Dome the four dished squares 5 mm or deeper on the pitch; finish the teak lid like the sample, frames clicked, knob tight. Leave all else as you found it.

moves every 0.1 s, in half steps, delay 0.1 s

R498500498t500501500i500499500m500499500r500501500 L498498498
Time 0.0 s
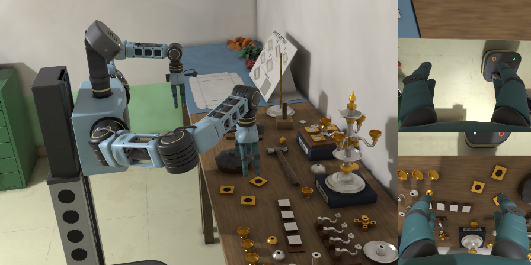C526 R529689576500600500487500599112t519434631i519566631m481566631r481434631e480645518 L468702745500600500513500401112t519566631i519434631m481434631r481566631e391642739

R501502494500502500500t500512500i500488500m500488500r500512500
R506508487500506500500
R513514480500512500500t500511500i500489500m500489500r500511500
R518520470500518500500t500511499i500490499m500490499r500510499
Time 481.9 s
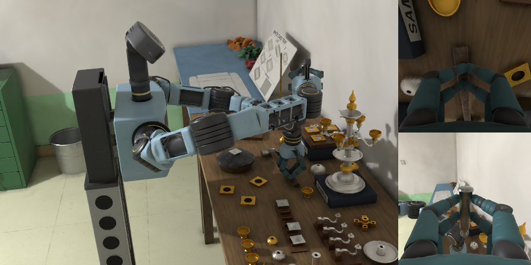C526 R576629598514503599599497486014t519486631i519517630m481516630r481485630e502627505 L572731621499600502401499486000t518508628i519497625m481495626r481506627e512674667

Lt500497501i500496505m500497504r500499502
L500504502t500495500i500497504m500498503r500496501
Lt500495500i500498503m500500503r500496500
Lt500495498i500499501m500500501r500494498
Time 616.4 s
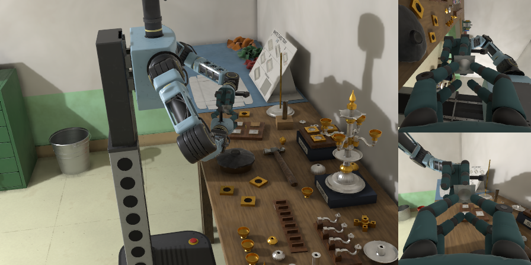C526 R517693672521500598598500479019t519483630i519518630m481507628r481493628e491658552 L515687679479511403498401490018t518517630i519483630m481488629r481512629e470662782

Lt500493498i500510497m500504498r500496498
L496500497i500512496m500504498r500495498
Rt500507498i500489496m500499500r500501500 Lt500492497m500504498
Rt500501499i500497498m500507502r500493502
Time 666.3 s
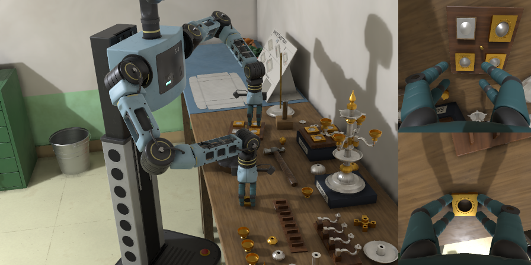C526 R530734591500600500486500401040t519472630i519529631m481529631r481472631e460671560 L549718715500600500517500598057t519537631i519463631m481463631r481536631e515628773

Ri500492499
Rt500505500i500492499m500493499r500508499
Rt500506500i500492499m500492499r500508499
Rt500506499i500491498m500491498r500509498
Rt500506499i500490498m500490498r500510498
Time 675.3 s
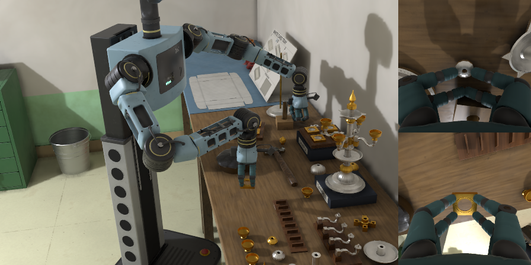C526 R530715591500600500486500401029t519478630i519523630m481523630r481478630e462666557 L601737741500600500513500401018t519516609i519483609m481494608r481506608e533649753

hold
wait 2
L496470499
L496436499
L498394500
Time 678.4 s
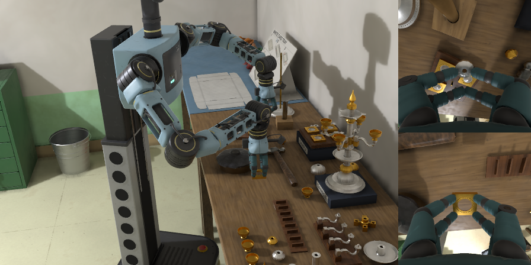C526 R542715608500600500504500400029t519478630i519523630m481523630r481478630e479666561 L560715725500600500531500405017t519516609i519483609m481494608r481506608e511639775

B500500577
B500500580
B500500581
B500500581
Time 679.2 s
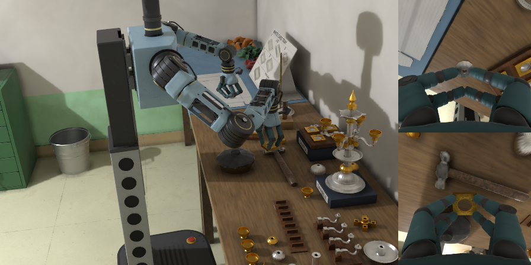C526 R557715658500600500548500412029t519478630i519523630m481523630r481478630e521666587 L522715770500600500570500428017t519516609i519483609m481494608r481506608e456639794

B500500553
B500500543
B500500532
B500500521
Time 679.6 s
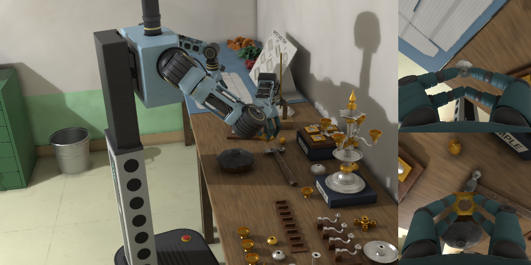C526 R557715675500600500560500420029t519478630i519523630m481523630r481478630e532666601 L506715781500600500579500439017t519516609i519483609m481494608r481506608e435639794

hold
hold
hold
R483498520500490500500 B500500501
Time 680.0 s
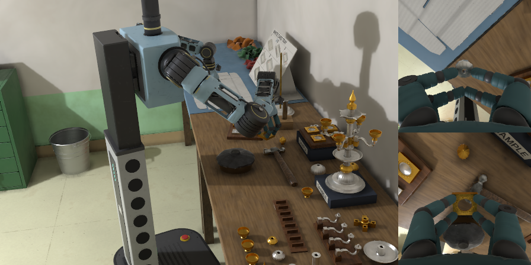C526 R557715677500600500562500421029t519478630i519523630m481523630r481478630e535666604 L503715782500600500581500441017t519516609i519483609m481494608r481506608e430639794

R467498546500476500500
R444498579500460500500
R431498599500450500500
R421498614502442498500
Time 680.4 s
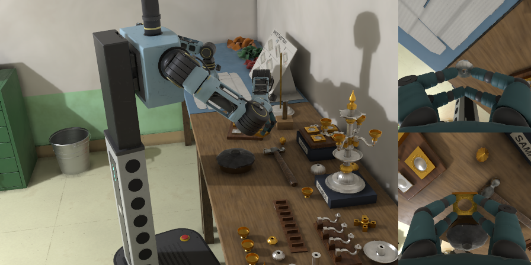C526 R551715686500600500573500432029t519478630i519523630m481523630r481478630e535667610 L503715783500600500581500441017t519516609i519483609m481494608r481506608e430639794

R416500619502440498500
R417504617502440498500e490492612
R421508612502442500500
R434512592502452500500
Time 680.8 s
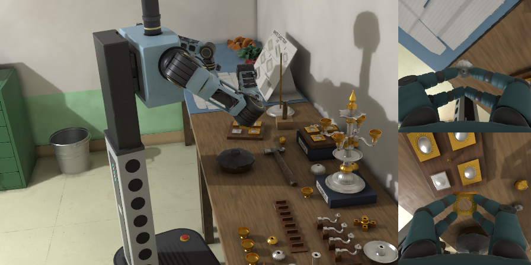C526 R537716706500600500592500461029t519478630i519523630m481523630r481478630e534668628 L503715783500600500581500441017t519516609i519483609m481494608r481506608e430639794

R450512570502462500500
R470510538502478500500
hold
R496500501
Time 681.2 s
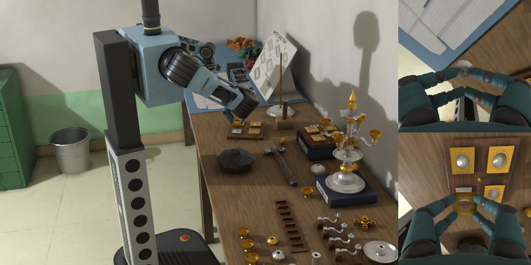C526 R530718718500600500598500480029t519478630i519523630m481523630r481478630e531666641 L503715783500600500581500441017t519516609i519483609m481494608r481506608e430639794

hold
hold
hold
R498518498
R500538498500498500500
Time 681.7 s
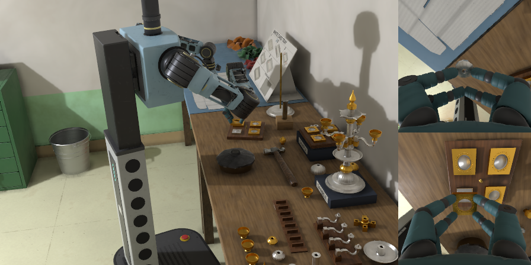C526 R529718718500600500598500481029t519478630i519523630m481523630r481478630e531666641 L503715783500600500581500441017t519516609i519483609m481494608r481506608e430639794

R500550498
R498546498
R498530498
hold
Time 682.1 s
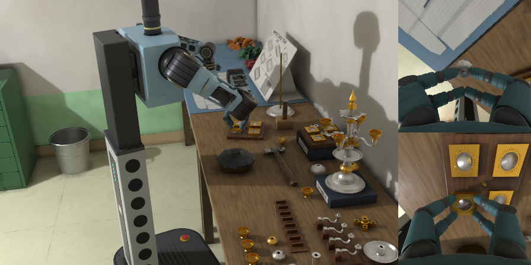C526 R529726718500600500598500482029t519478630i519523630m481523630r481478630e529668642 L503715783500600500581500441017t519516609i519483609m481494608r481506608e430639794

hold
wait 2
R498498498500502498500
hold
hold
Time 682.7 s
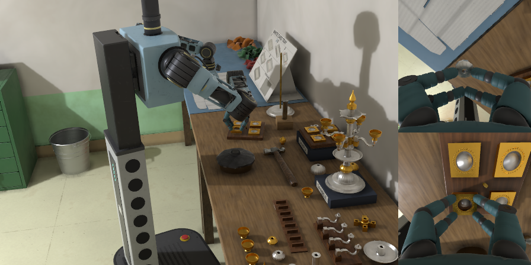C526 R529727718500600500598500482029t519478630i519523630m481523630r481478630e529669641 L503715783500600500581500441017t519516609i519483609m481494608r481506608e430639794

hold
R499500496
R501504496
R501508496
R500512498
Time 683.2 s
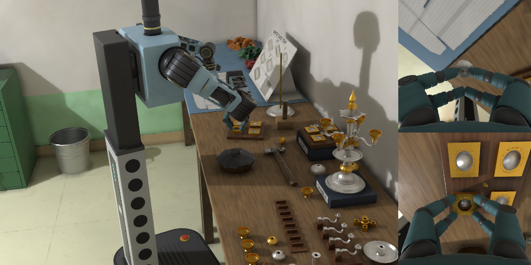C526 R529727718501600500598499481029t519478630i519523630m481523630r481478630e529669641 L503715783500600500581500441017t519516609i519483609m481494608r481506608e430639794

R498512498
R498514498
R498514498
R498516498
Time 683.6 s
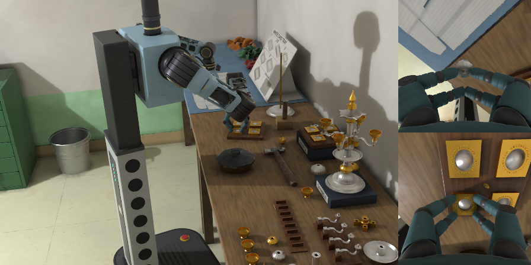C526 R529729718501600500598499481029t519478630i519523630m481523630r481478630e528670641 L503715783500600500581500441017t519516609i519483609m481494608r481506608e430639794

R500520498
R500524498
R500498498
hold
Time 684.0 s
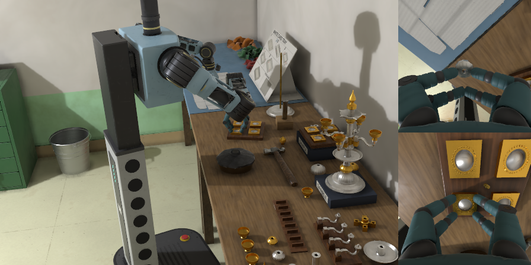C526 R529729718501600500598499481029t519478630i519523630m481523630r481478630e528669642 L503715782500600500581500441017t519516609i519483609m481494608r481506608e430639794

hold
hold
hold
hold
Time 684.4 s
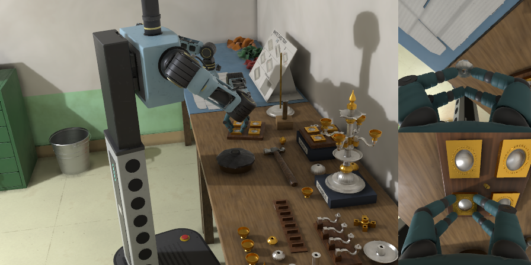C526 R529729718501600500598499481029t519478630i519523630m481523630r481478630e528670642 L503715783500600500581500441017t519516609i519483609m481494608r481506608e430639794

hold
Rt500517493i500471487m500471487r500528487
Rt500499499i500495498m500495498r500504498
Rt500487501i500512501m500512501r500487501
R499498496t500485501i500515501m500515501r500485501
Ri500516501m500516501r500484501
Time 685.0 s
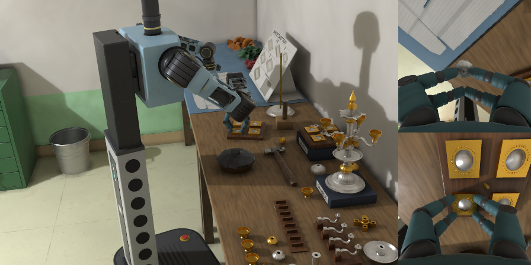C526 R530729718501600500598499481038t519472630i519526630m481526630r481474630e528670642 L503715783500600500581500441017t519516609i519483609m481494608r481506608e430639794

Rt500495500i500508500m500507500r500493500
Rt500499500i500502500r500498500
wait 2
R503474496500496500500
R511450492500490500500 L501498494500502500500
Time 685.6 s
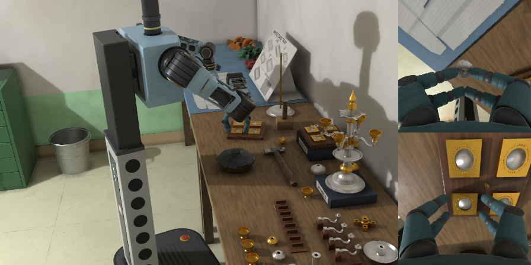C526 R529729718501600500598500481057t519463631i519537631m481536631r481464631e528670641 L503715783500600500581500441017t519516609i519483609m481494608r481506608e430639794

R537436479500464500500 L514498472500514500500
R566442463500434500500 L530498446500530500500
R594460451500408500500 L551498410500548500500
R607480444500394502500 L567498384500562500500
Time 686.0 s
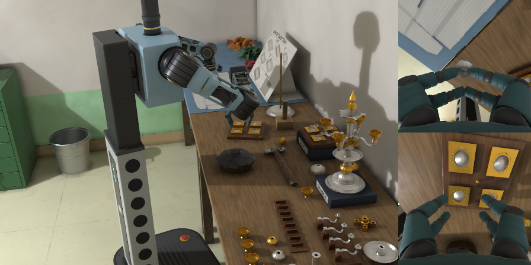C526 R535721716501600500600499498057t519463631i519536631m481536631r481464631e533666638 L505715779500600500577500436017t519516609i519483609m481494608r481506608e432641794

R613494441500390502500 L575498367500572500500
R613498441500386500500e536456461 L578500362500576498500e614546466
R611500441500386500500e531456466 L578500362500578498500e619540456
R611498441500386498500 L576504361500578498500e621532446
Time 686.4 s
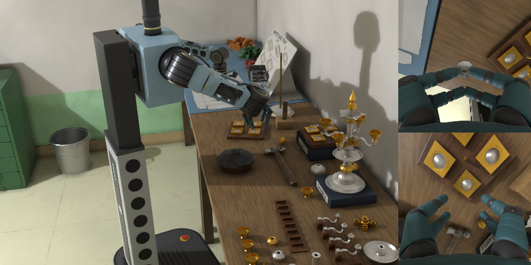C526 R551718708499600500586500550057t519464631i519536631m481536631r481464631e540659631 L515715762499600500552500414017t519516609i519483609m481494608r481506608e448649790

R609500441500390500500 L573518367500576498500
R605498444500396500500 L570534375498572498500
R585498454500412500500 L557542397498562498500
R563498467500432498500 L541540425498548498500
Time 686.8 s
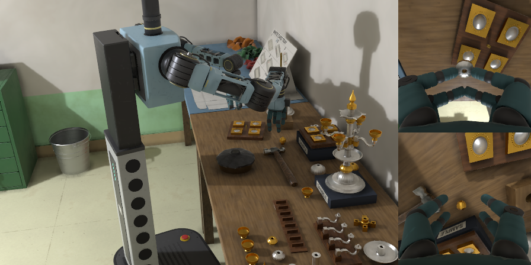C526 R570718698499600500538500593057t519464631i519536631m481536631r481464631e544653626 L529717739500600501509501400017t519516609i519483609m481494608r481506608e468655780

R535498481500460498500 L522526457500528498500
R516498490500480498500
R503498496
L498500500
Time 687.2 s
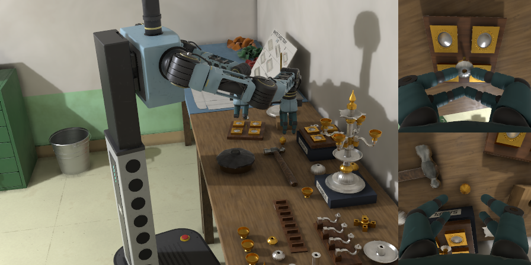C526 R581718693499600500501500600057t519464631i519536631m481536631r481464631e545651626 L536723727500600501482501402017t519516609i519483609m481494608r481506608e476658773

hold
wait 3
R496498501 L496500499
hold
hold
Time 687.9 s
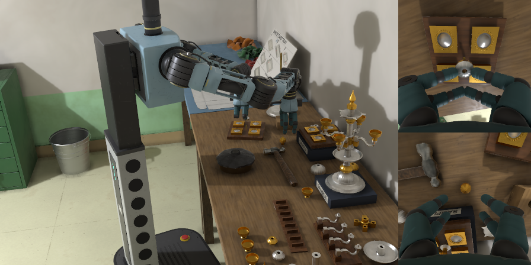C526 R581718693499600500500500600057t519464631i519536631m481536631r481464631e545651626 L536723727500600501482501402017t519516609i519483609m481494608r481506608e476658773

hold
R498510500t500505500i500495500m500495500r500505500
R498524500
R498540500t500505500i500495500m500495500r500505500
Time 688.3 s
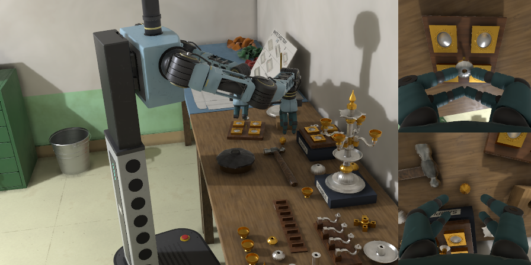C526 R581719693499600500500500600053t519466631i519535631m481535631r481466631e544651626 L536723727500600500482501402017t519516609i519483609m481494608r481506608e475658773

R498550500t500505500i500495500m500495500r500505500
R498554500t500505500i500495500m500495500r500505500
R498550500t500503500i500494499m500494499r500505499
R496542499t500513497i500479494m500480495r500520495
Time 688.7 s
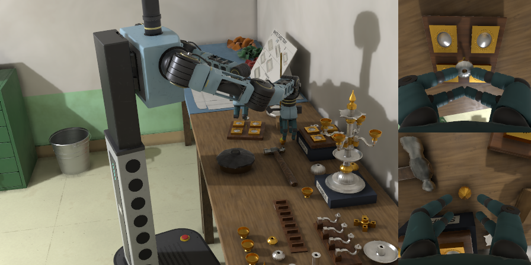C526 R581728693499600500500500600041t519472631i519529631m481529631r481471631e543654628 L536723727500600501482501402017t519516609i519483609m481494608r481506608e475658773

R498532498t500505499i500491498m500492498r500508498
R498518500500500498500t500498501i500503501m500503501r500497501
R498510498i500510503
Rt500495501i500509502
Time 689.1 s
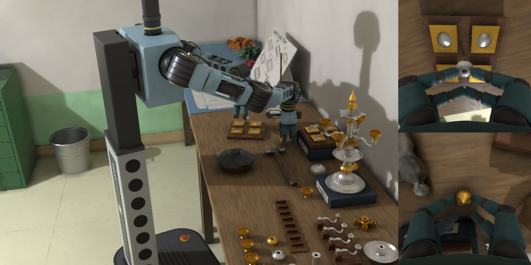C526 R580733693500600500500500600030t519475630i519522630m481522630r481478630e541657630 L536723727500600500482501402017t519516609i519483609m481494608r481506608e475658773

Rt500498500i500504501
Ri500501500 L498498500
Rt500501500
Rt500512500i500488500m500488500r500512500
hold
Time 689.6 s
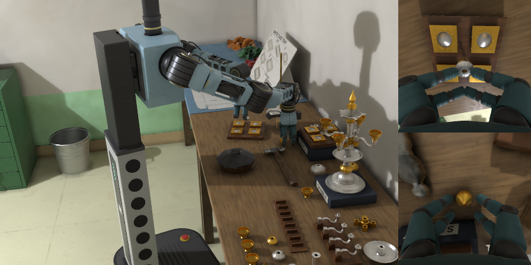C526 R581733693500600500500500600038t519473631i519527631m481526631r481473631e541657630 L536723727500600500482501402017t519516609i519483609m481494608r481506608e475658773

Rt500512500i500488500m500488500r500512500
Rt500501499i500496498m500497499r500503499
Rt500512494i500479490m500483491r500517491
Rt500523487i500463478m500470480r500530480
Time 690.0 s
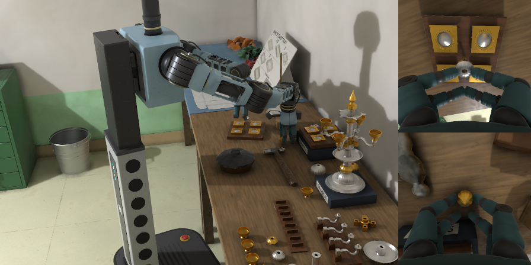C526 R581733693500600500500500600023t519481631i519520632m481515631r481485631e541657630 L536723727500600501482501402017t519516609i519483609m481494608r481506608e475658773

Rt500528484i500459472m500466475r500534475
Ri500460473m500475482r500525482 Lt500496499i500508495m500505497r500495497
Rt500529485i500457471m500473481r500527481
hold
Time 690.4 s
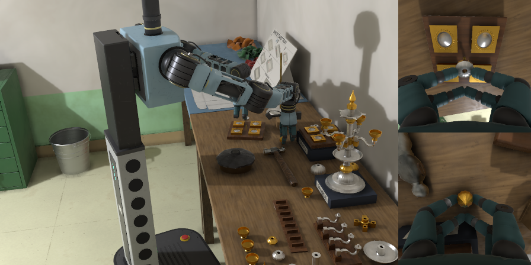C526 R581733693500600500500500600020t519483629i519519631m481505625r481495625e541657630 L536723727500600500482501402017t519517610i519483608m481494608r481506608e475658773

hold
R494468497
R486438496
R459410492500498500500e521470450
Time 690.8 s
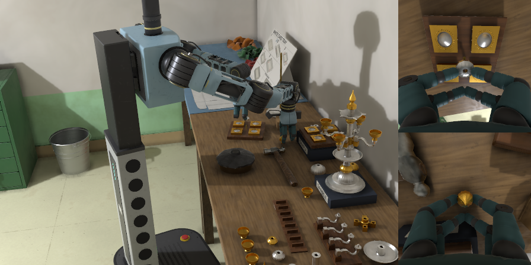C526 R580731693500600500500500600020t519483629i519519631m481505626r481495626e541657630 L536723727500600500482500402017t519517610i519484608m481495608r481506608e475658773

R431404486500496500500
R417420484 Lt500495496i500506496
R421446485500496502500
R447470488
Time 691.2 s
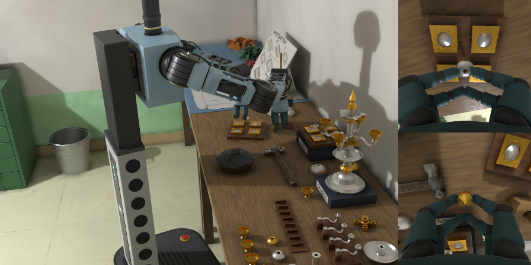C526 R570717691501600501498499600020t519483629i519519631m481505626r481495626e544652620 L536723727500600500482501402017t519517610i519484608m481495608r481506608e475658773

hold
hold
R496498499
hold
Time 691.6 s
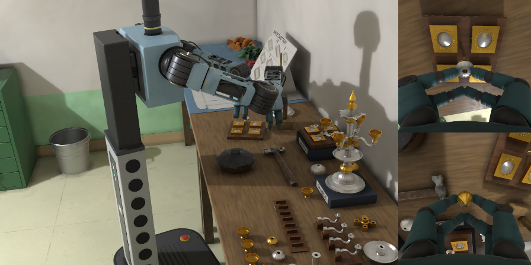C526 R566714690500600500497500600020t519483629i519519631m481505626r481495626e545652616 L536723727500600500482501402017t519517609i519483608m481495608r481506608e475658773

hold
L500514500
L502530502498502502500
L502540502
L500536500
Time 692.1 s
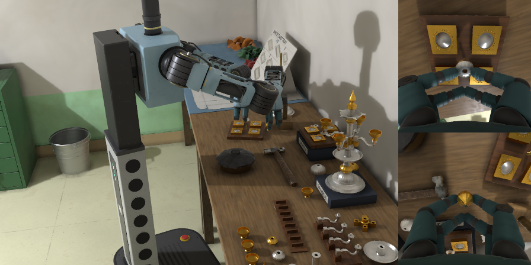C526 R565714690500600500497500600020t519483629i519519631m481505626r481495626e545652616 L536726727500600500482500402017t519517609i519483608m481495608r481506608e475658772

L498522500
hold
hold
L498500500
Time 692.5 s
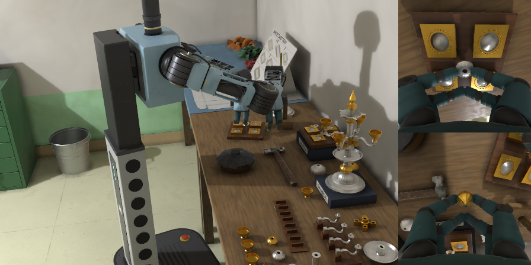C526 R565714690500600500497500600020t519483629i519519631m481505626r481495626e545652617 L536730727499600499481499402017t519517609i519483608m481495608r481506608e475660771

hold
Rt499528486i501457470
L498500500500500498500
L498504498
L498508498502500498500
L498512498
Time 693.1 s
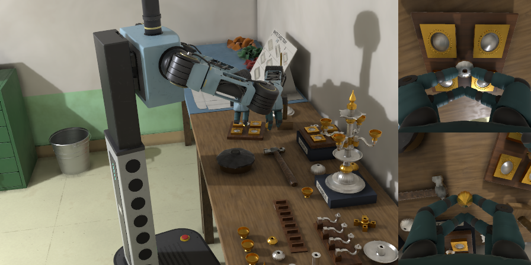C526 R565714690500600500497500600020t518483630i519519631m481505626r481495626e545652617 L536731727500600500481500402017t519517609i519483608m481495608r481506608e475660771

L498512500
L498512500
L498508500
hold
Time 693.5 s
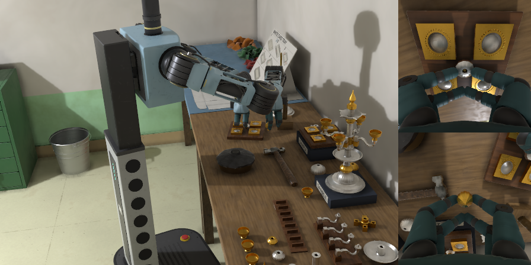C526 R565714690500600500497500600020t518483630i519519631m481505626r481495626e545652617 L536733727500600500481500402017t519517609i519483608m481495608r481506608e475661770

hold
hold
Lt500496497i500505497m500504497r500496497
Lt500499499i500502499m500501499r500499499
Lt500501500i500499500m500499500r500501500
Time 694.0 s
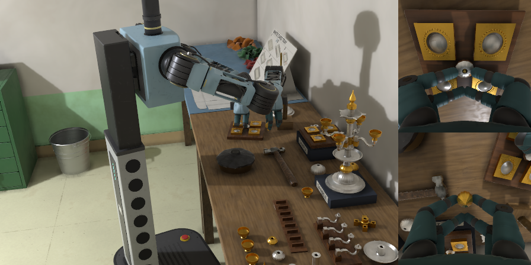C526 R565714690500600500497500600020t518483630i519519631m481505626r481495626e545652617 L536734727500600500481501402017t519517609i519483608m481494608r481506608e475661770

Lt500504500i500497500m500497500r500503500
Lt500506500i500494500m500495500r500505500
Lt500509502i500491503m500482501r500517501
Lt500505500i500494501r500516501
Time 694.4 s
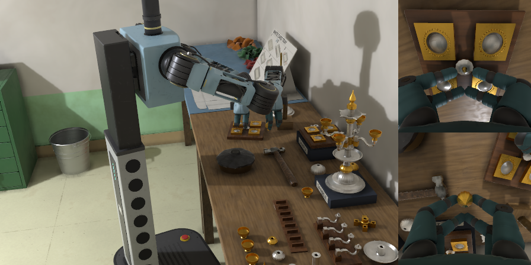C526 R565714690500600500497500600020t518483630i519519631m481505626r481495626e545652617 L536733727500600500481500402023t519520609i519481608m481492608r481509609e475661770

Lt500503500
Lr500506500
hold
hold
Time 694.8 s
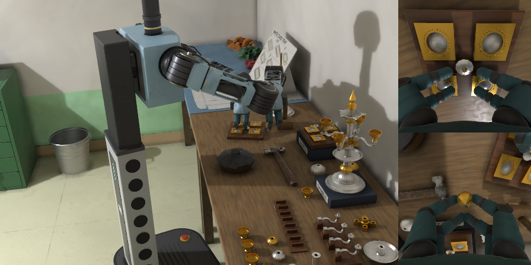C526 R565714690500600500497500600020t518483630i519519631m481505626r481495626e545652617 L536733727500600500481500402034t519525610i519475609m481476610r481524610e475661770

hold
R490498511500480500500 L498474500
R481498522500456500500 L493450505500498500500e499478518
R471498536500428500500 L478426525498494500500e482468540
R461498545500406500500 L458424551498490500500e460462557
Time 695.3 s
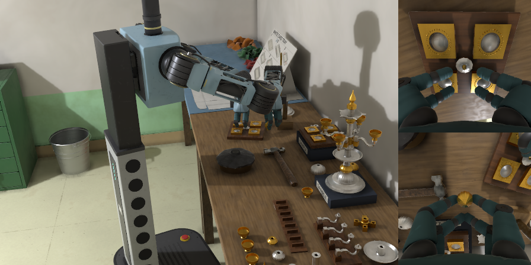C526 R564714692500600500488500599020t518483630i519519631m481505626r481495626e545652618 L536730727500600500481500402034t519525610i519475609m481475610r481525610e475660771

R458498553500394500500 L434444578500486500500
R454498556500388500500 L420468596500482502500
R453498558500386498500i499457469 L411488602500480502500
R454500556500384498500 L415496599500482502500
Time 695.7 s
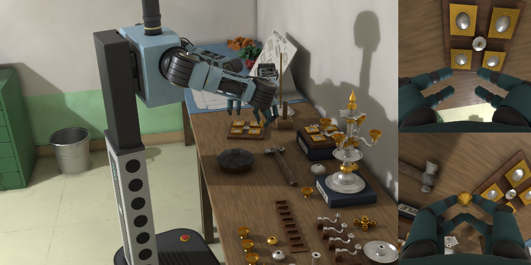C526 R558714700499600500436500576020t518483630i519519631m481505626r481495626e545651625 L527720738501600500488500401034t519525610i519475609m481475610r481525610e465654782

R454500556500384500500e494486558 L428500583500484502500
R456500554500384500500e492484557 L445500561502488502500
R458498555500386500500 L467500536
R456498554502386500500
